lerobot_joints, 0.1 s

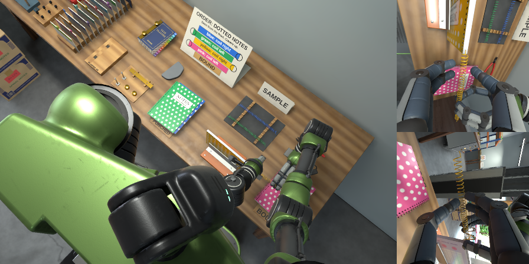R joints -13 25 53 5 -112 -166, 396 -108 169, -96 -1 -28, -28 4 96, 8, tips 0 -14 145, 12 12 146, -12 12 146. L joints -55 -16 111 -54 -62 -111, 389 -16 167, 37 -3 -93, 93 2 37, 28, tips 0 23 145, 12 -22 146, -12 -22 147. Torso joints 806. Base. Camera 46 -53 1336, 26 23 -94, 65 -76 -1
{"right_j1.pos": -13.2, "right_j2.pos": 25.4, "right_j3.pos": 52.9, "right_j4.pos": 5.5, "right_j5.pos": -111.7, "right_j6.pos": -165.6, "right_grip.pos": 7, "right_thumb_x.pos": 0.0, "right_thumb_y.pos": -13.6, "right_thumb_z.pos": 145.3, "right_index_x.pos": 11.5, "right_index_y.pos": 11.6, "right_index_z.pos": 146.2, "right_middle_x.pos": -11.5, "right_middle_y.pos": 11.8, "right_middle_z.pos": 145.7, "left_j1.pos": -55.4, "left_j2.pos": -15.5, "left_j3.pos": 110.5, "left_j4.pos": -54.3, "left_j5.pos": -62.1, "left_j6.pos": -111.1, "left_grip.pos": 22, "left_thumb_x.pos": 0.0, "left_thumb_y.pos": 22.9, "left_thumb_z.pos": 145.4, "left_index_x.pos": 11.5, "left_index_y.pos": -21.9, "left_index_z.pos": 146.4, "left_middle_x.pos": -11.5, "left_middle_y.pos": -21.6, "left_middle_z.pos": 146.6, "t1.pos": 806.2, "forward.pos": 0.0, "left.pos": 0.0, "turn_left.pos": 0.0}

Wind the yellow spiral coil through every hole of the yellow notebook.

{"right_j1.pos": -13.0, "right_j2.pos": 25.5, "right_j3.pos": 52.6, "right_j4.pos": 5.4, "right_j5.pos": -111.5, "right_j6.pos": -165.7, "right_grip.pos": 0, "right_thumb_x.pos": 0.0, "right_thumb_y.pos": -8.1, "right_thumb_z.pos": 143.4, "right_index_x.pos": 11.5, "right_index_y.pos": 7.6, "right_index_z.pos": 144.9, "right_middle_x.pos": -11.5, "right_middle_y.pos": 7.5, "right_middle_z.pos": 144.5, "left_j1.pos": -65.1, "left_j2.pos": -17.9, "left_j3.pos": 102.5, "left_j4.pos": -82.0, "left_j5.pos": -64.2, "left_j6.pos": -86.2, "left_grip.pos": 22, "left_thumb_x.pos": 0.0, "left_thumb_y.pos": 22.7, "left_thumb_z.pos": 145.7, "left_index_x.pos": 11.5, "left_index_y.pos": -21.1, "left_index_z.pos": 146.3, "left_middle_x.pos": -11.5, "left_middle_y.pos": -21.7, "left_middle_z.pos": 146.5, "t1.pos": 806.2, "forward.pos": -0.1, "left.pos": -0.1, "turn_left.pos": 0.0}
